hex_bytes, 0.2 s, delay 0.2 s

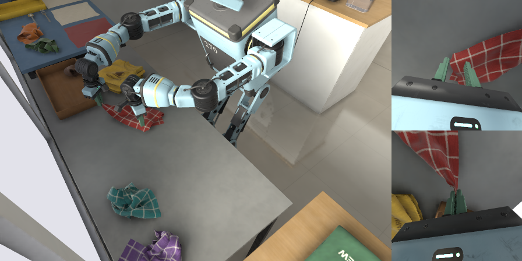R -471 874 925, -1 100 0, -33 0 -94, 2. L -258 882 814, 1 100 0, -48 1 88, 36. Base. Camera 954, 0 76 65, 100 0 0

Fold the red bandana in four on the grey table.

800800800800800800F8D80982183D7FD809660AC2800800800
